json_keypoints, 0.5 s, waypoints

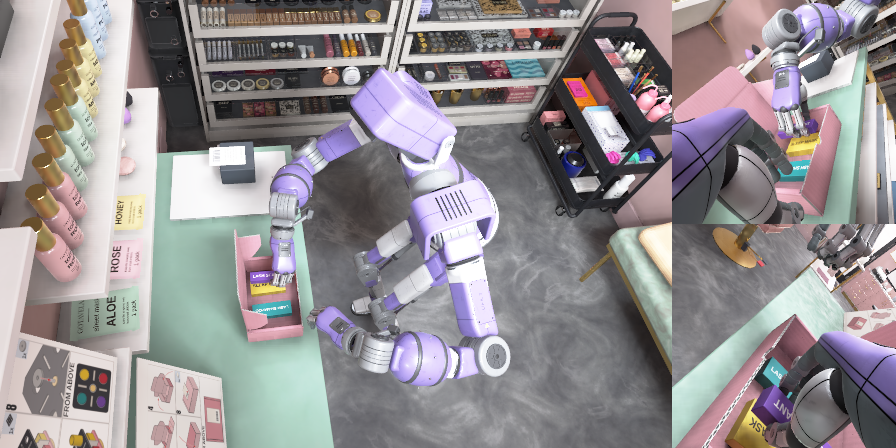R 461 75 894, 22 -1 -98, 6 100 0, 23, tips 15 27 125, 21 66 126, 4 64 125, -12 63 121. L 390 286 979, 12 -22 -97, -46 85 -26, 30, tips 15 -25 124, 21 -69 125, 4 -70 125, -13 -70 122. Base. Camera 593 701 2180, -22 -49 -84, -96 28 8
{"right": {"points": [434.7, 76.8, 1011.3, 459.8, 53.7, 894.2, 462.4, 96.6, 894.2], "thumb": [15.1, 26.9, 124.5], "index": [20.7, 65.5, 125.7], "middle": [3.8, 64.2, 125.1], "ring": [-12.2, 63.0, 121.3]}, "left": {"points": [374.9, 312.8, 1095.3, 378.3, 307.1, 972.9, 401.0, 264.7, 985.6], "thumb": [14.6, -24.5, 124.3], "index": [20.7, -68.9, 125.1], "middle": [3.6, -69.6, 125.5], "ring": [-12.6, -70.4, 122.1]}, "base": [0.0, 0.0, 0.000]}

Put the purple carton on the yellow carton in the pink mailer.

{"right": {"points": [435.5, 75.9, 977.2, 461.6, 60.4, 860.3, 463.4, 88.7, 860.4], "thumb": [15.0, 36.6, 122.8], "index": [20.6, 61.3, 124.5], "middle": [3.8, 61.0, 123.9], "ring": [-11.8, 61.4, 120.8]}, "left": {"points": [374.6, 312.7, 1095.3, 377.8, 307.1, 972.9, 400.8, 264.3, 985.8], "thumb": [14.9, -23.8, 124.0], "index": [20.6, -69.1, 125.1], "middle": [3.5, -69.7, 125.5], "ring": [-13.1, -70.7, 121.4]}, "base": [0.0, 0.1, 0.000]}
